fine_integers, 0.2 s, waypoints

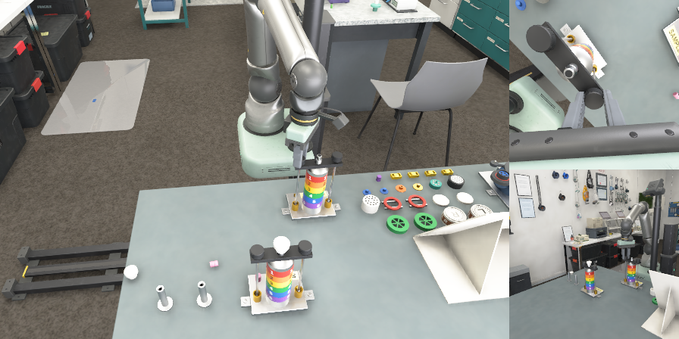R 6 445 200, 0 0 -100, 53 85 0, 25. Camera 188 1133 789, -7 -74 -66, -100 10 0
592,44464,19970,8565,30186,-11,2547

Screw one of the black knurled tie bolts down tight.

463,44509,19975,8440,30224,-15,4047
